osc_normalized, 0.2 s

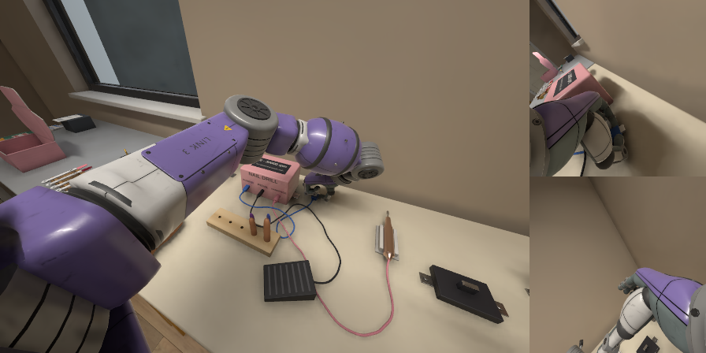R 434 -162 410, 53 73 -43, 81 -59 0, 96, tips 15 -12 123, 21 106 124, 4 106 125, -13 107 122. L 624 235 -2, 5 0 -100, 5 -100 0, 6, tips 18 -31 107, 18 -61 108, 7 -44 68, -10 -42 60. Base. Head 43 36. Camera 182 60 405, 59 55 -58, 68 -73 0

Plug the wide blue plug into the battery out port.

[0.000, 0.000, 0.000, 0.000, 0.000, 0.000, -1.00, 0.000, 0.000, 0.000, 0.000, 0.000, 0.000, 0.000, 0.000, 0.000, 0.000, 0.000, 0.000, 0.000, 0.000, 0.000, 0.000, 0.000, 0.000, 0.87, 0.001, 0.011, 0.003, -0.004, -0.025, 0.012, 0.000, 0.000, 0.000, 0.000, 0.000, 0.000, 0.000, 0.000, 0.000, 0.000, 0.000]
